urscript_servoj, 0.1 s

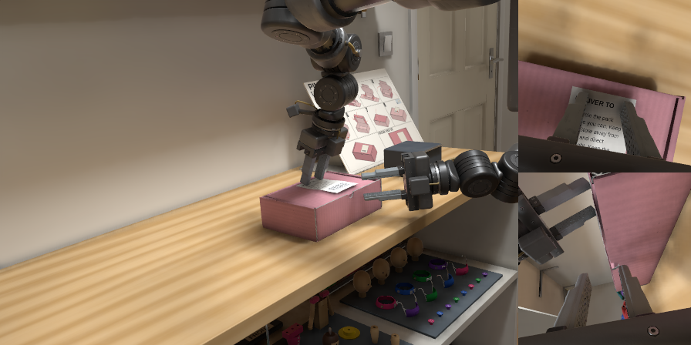R joints 32 30 -99 108 50 -17 -61, 470 -19 81, 77 63 -7, -6 -4 -100, 33. L joints 88 -6 -112 70 -64 -16 -12, 616 -13 85, 38 1 -92, 2 -100 0, 39. Torso joints 795. Base. Camera -101 793 384, 72 -65 -25, -68 -72 -9
servoj([0.5541, 0.5275, -1.7198, 1.8832, 0.8653, -0.2952, -1.0581]) # right
rq_move(178) # right
servoj([1.5363, -0.1030, -1.9566, 1.2198, -1.1167, -0.2856, -0.2080]) # left
rq_move(164) # left
set_torso([0.795])
set_base([0.000, 0.000, 0.0000])

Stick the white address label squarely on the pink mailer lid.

servoj([0.5694, 0.5247, -1.7108, 1.8606, 0.8445, -0.2939, -1.0295]) # right
servoj([1.5330, -0.0936, -1.9513, 1.2618, -1.1272, -0.3026, -0.1784]) # left
set_base([0.000, 0.000, -0.0002])
